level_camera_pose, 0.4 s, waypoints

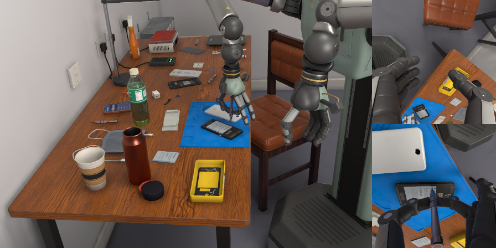R 109 705 1292, -4 100 -5, 75 0 -66, 5, tips 0 -13 129, 23 81 144, 0 10 131, -23 81 144. L 245 553 862, -16 98 -8, -90 -18 -40, 52, tips 0 36 145, 23 -34 146, 0 -34 146, -23 -34 146. Base. Camera 770, -4 49 87, 100 8 0
R527676573496600495575500434005t500500500i500500500m500500500r500500500 L561638465484598492410482460052t500500500i500500500m500500500r500500500 B500500500

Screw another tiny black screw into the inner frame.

R528676574502600494597499524000t500521483i500501499m500467467r500501500
